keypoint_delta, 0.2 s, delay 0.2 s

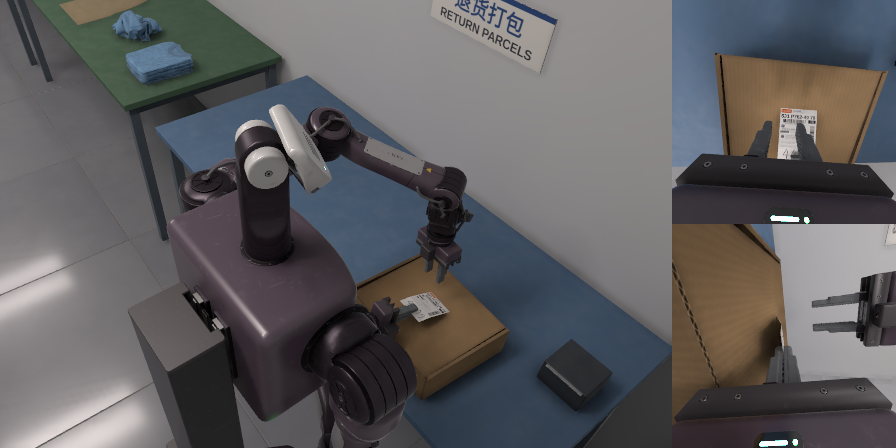R 226 1115 842, 83 20 53, 17 -98 10, 0. L 284 1063 920, 4 100 -2, 54 -4 -84, 33. Base. Camera 2042, 2 70 71, 100 -4 0

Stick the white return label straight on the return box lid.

R496509497500506500501497501 L514509480492501503492498503 B500500500
